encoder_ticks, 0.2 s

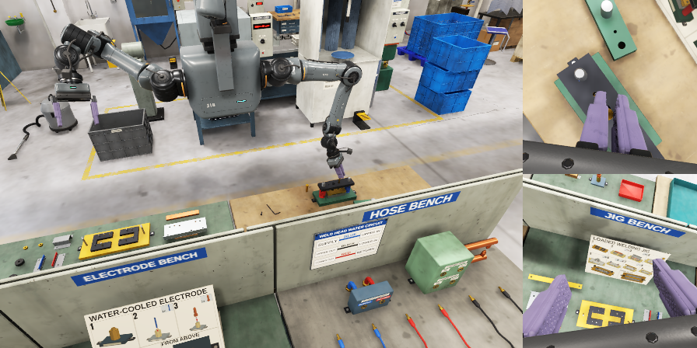R joints 60 135 -31 127 -64 31 -92, 301 -520 1602, 59 -1 -81, 34 -90 26, 94. L joints 38 88 -128 104 22 -35 -53, 140 581 1013, 31 32 -89, 71 -70 0, 11. Torso joints 748. Base. Camera 1314 -128 2072, -77 17 -62, 24 97 -3
2730,3587,1701,3498,1323,2406,999,94,2485,3047,586,3237,2296,1655,1447,11,748,0,0,2048

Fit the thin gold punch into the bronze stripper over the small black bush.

2729,3587,1701,3497,1323,2406,998,94,2480,3035,585,3226,2301,1655,1454,0,748,0,0,2048
